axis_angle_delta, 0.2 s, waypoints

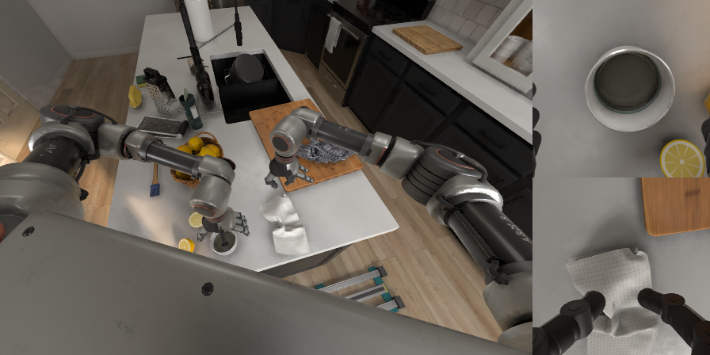R 489 61 136, 0 0 -100, 50 -86 0, 25, tips 0 -22 145, 23 103 129, 0 21 147, -23 103 129. L 283 206 96, -3 5 -100, -51 86 6, 126, tips 0 76 145, 23 -74 146, 0 -74 147, -23 -75 147. Base. Head 15 56. Camera 119 18 723, 54 14 -83, 26 -97 0

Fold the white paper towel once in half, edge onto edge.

right position: -2.2 0.1 -1.1; rotation: 0.17 -0.35 0.92 0.1; gripper: 2.6; thumb: 0.0 0.0 0.0; index: 0.0 0.0 0.0; middle: 0.0 0.0 0.0; ring: 0.0 0.0 0.0
left position: 0.0 0.0 0.0; thumb: 0.0 0.0 0.0; index: 0.0 0.0 0.0; middle: 0.0 0.0 0.0; ring: 0.0 0.0 0.0
base: 0.0 0.0 0.0
